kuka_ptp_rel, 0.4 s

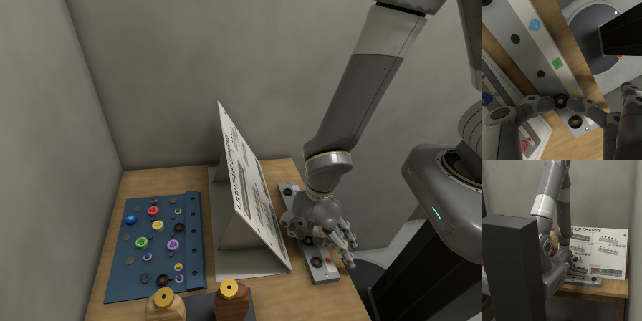R joints 2 31 8 139 -12 17 -149, 375 42 849, -8 3 -100, -92 37 8, 19, tips 0 -24 158, 30 110 168, 0 18 160, -30 110 168. Torso joints 807. Base. Camera 561 451 1451, 2 -77 -64, -100 -5 4

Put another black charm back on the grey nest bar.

PTP_REL {A1 -0.08, A2 0.12, A3 -0.06, A4 -0.02, A5 0.01, A6 -0.13, A7 0.07}
GRIP(25.8)
SET_thumb({thumb_x 0.0, thumb_y -7.2, thumb_z 1.2})
SET_middle({middle_x 0.0, middle_y 8.0, middle_z 0.9})
SET_ring({ring_x 0.0, ring_y -1.5, ring_z -0.2})
